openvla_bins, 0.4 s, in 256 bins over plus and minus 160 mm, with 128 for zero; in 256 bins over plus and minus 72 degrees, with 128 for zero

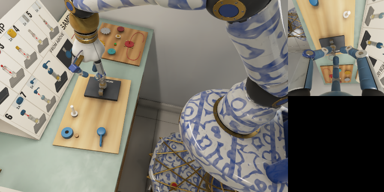R -173 -77 639, -13 56 82, -71 -62 32, 25, tips 0 -21 146, 18 10 146, -17 10 146. Base. Camera 653, 12 -56 -82

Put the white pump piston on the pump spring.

91 179 114 128 128 128 39 128 127 129 130 128 129 126 129 129 128 128 128
